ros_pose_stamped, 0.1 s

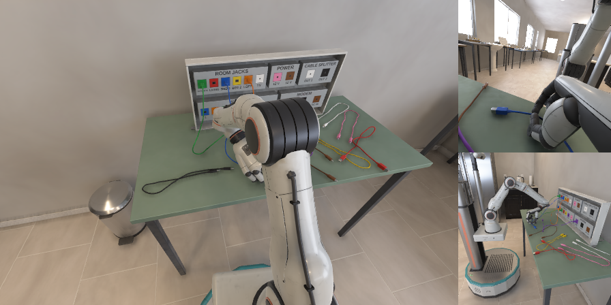R 458 -65 6, -15 -51 -85, -94 -19 28, 0, tips 25 59 155, 27 76 157, 10 64 89, -15 61 80, -31 59 72. Base. Camera 23 149 583, 71 -7 -70, -10 -100 0
pose: {position: {x: 0.4577, y: -0.0654, z: 0.0063}, orientation: {x: 0.764, y: -0.583, z: 0.098, w: 0.259}}
gripper: {position: 0.0000}
thumb: {thumb_x: 0.0247, thumb_y: 0.0592, thumb_z: 0.1551}
index: {index_x: 0.0265, index_y: 0.0762, index_z: 0.1572}
middle: {middle_x: 0.0096, middle_y: 0.0641, middle_z: 0.0888}
ring: {ring_x: -0.0147, ring_y: 0.0609, ring_z: 0.0795}
little: {little_x: -0.0312, little_y: 0.0592, little_z: 0.0723}
base: {forward: 0.0000, left: 0.0000, turn_left: 0.000}

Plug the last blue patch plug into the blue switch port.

pose: {position: {x: 0.4579, y: -0.0654, z: 0.0066}, orientation: {x: 0.764, y: -0.583, z: 0.098, w: 0.257}}
thumb: {thumb_x: 0.0306, thumb_y: 0.0926, thumb_z: 0.1302}
index: {index_x: 0.0336, index_y: 0.0440, index_z: 0.1314}
middle: {middle_x: 0.0096, middle_y: 0.0636, middle_z: 0.0889}
ring: {ring_x: -0.0150, ring_y: 0.0614, ring_z: 0.0792}
little: {little_x: -0.0303, little_y: 0.0586, little_z: 0.0727}
base: {forward: 0.0002, left: 0.0000, turn_left: 0.000}
